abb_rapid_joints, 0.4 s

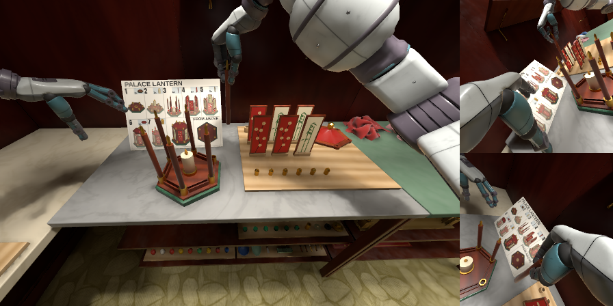R joints 126 29 -57 93 78 -87 19, 801 -6 316, 1 1 -100, 75 67 1, 2, tips 21 41 153, 24 71 155, 9 55 79. L joints 111 82 -61 106 115 -50 -28, 725 395 206, 25 -24 -94, -66 66 -35, 119, tips 22 14 152, 30 -130 154, 6 -130 154. Torso joints 273. Base. Head -1 39. Camera 265 -2 433, 78 -2 -63, -2 -100 0
T_ROB_R: MoveAbsJ [126.2,29.3,-57.1,92.9,78.4,-87.1,18.8], vmax, fine, tool0;
T_ROB_R: g_MoveTo 2.2;
T_ROB_R: Set_thumb [21.4,40.6,152.7];
T_ROB_R: Set_index [24.2,71.1,154.8];
T_ROB_R: Set_middle [8.7,55.2,78.7];
T_ROB_L: MoveAbsJ [111.1,81.9,-61.3,106.0,114.8,-50.0,-27.5], vmax, fine, tool0;
T_ROB_L: g_MoveTo 119.0;
T_ROB_L: Set_thumb [21.5,13.5,151.9];
T_ROB_L: Set_index [29.9,-129.7,153.6];
T_ROB_L: Set_middle [5.8,-130.2,154.5];
Set_torso [272.7];
Set_base [0.0,0.0,0.0];
Set_head [-1.4,38.7];

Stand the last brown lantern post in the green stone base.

T_ROB_R: MoveAbsJ [122.9,29.8,-57.6,104.7,77.8,-86.2,26.6], vmax, fine, tool0;
T_ROB_R: g_MoveTo 0.3;
T_ROB_R: Set_thumb [23.2,53.3,149.0];
T_ROB_R: Set_index [26.2,58.6,150.7];
T_ROB_L: MoveAbsJ [111.0,81.9,-61.4,106.1,114.7,-50.0,-27.5], vmax, fine, tool0;
